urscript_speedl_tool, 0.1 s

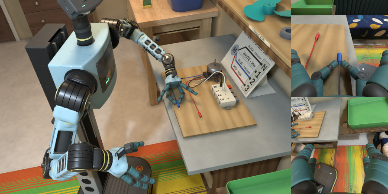R -70 730 506, 71 64 31, 24 19 -95, 112, tips 19 -66 131, 19 66 131, -19 66 131, -19 -66 131. L 84 905 992, 14 46 -88, -99 0 -15, 112, tips 19 92 115, 19 -92 115, -19 -11 131, -19 11 131. Base. Camera 947, -5 66 75, 100 8 0

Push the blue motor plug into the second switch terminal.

speedl(in_tool([0.000, 0.000, 0.000, 0.00, 0.00, 0.00]), a=5) # right
rq_move(0) # right
set_thumb([0.000, 0.000, 0.000]) # right
set_index([0.000, 0.000, 0.000]) # right
set_middle([0.000, 0.000, 0.000]) # right
set_ring([0.000, 0.000, 0.000]) # right
speedl(in_tool([0.000, 0.000, 0.000, 0.00, 0.00, 0.00]), a=5) # left
rq_move(0) # left
set_thumb([0.000, 0.000, 0.000]) # left
set_index([0.000, 0.000, 0.000]) # left
set_middle([0.000, 0.089, -0.041]) # left
set_ring([0.000, -0.092, -0.040]) # left
set_base([0.000, 0.000, 0.00])
